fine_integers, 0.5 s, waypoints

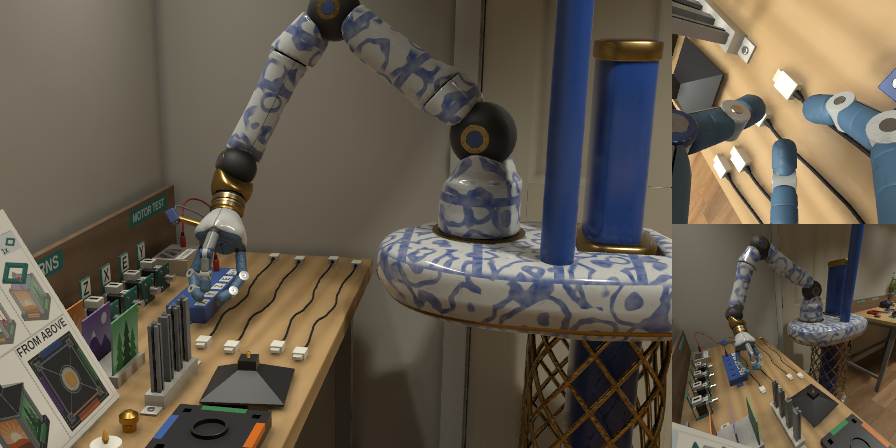R 497 164 74, -1 71 -71, 0 -71 -71, 29, tips 0 -22 147, 19 11 147, -19 11 147. Base. Camera 66 1374 510, 17 -95 -25, -98 -18 0
49747,16435,7369,-23573,-95,108,2879,0,-2245,14674,1940,1143,14685,-1909,1135,14670,0,0,0

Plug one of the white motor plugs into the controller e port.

49199,18213,4114,-23519,-47,87,2909,0,-2248,14672,1980,1140,14716,-1963,1103,14660,48,-26,6
